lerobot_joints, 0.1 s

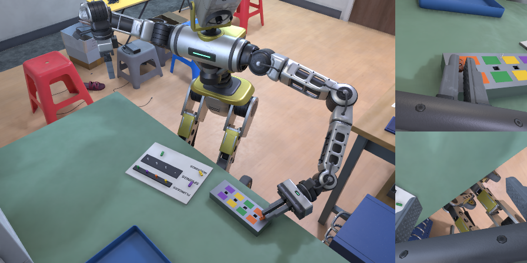R joints 124 66 -89 118 -62 111 -80, 326 -271 257, 0 0 -100, -68 -74 0, 110. L joints 21 83 -49 81 11 39 -118, 499 438 52, 80 -56 -22, -57 -82 0, 8. Torso joints 303. Base. Camera 1056 518 879, -64 -36 -68, -49 87 -1
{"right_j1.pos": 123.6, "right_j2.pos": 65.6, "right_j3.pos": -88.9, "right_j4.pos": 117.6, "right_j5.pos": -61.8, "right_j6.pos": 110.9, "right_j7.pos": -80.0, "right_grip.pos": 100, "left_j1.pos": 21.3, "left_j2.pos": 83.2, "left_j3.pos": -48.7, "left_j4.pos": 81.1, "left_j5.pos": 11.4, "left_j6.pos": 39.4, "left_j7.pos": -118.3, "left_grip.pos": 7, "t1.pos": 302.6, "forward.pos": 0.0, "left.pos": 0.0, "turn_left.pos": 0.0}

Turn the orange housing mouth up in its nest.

{"right_j1.pos": 123.6, "right_j2.pos": 65.6, "right_j3.pos": -88.9, "right_j4.pos": 117.6, "right_j5.pos": -61.8, "right_j6.pos": 110.9, "right_j7.pos": -80.0, "right_grip.pos": 100, "left_j1.pos": 21.3, "left_j2.pos": 82.9, "left_j3.pos": -48.8, "left_j4.pos": 80.9, "left_j5.pos": 11.2, "left_j6.pos": 39.5, "left_j7.pos": -118.3, "left_grip.pos": 6, "t1.pos": 302.6, "forward.pos": 0.0, "left.pos": 0.0, "turn_left.pos": 0.0}
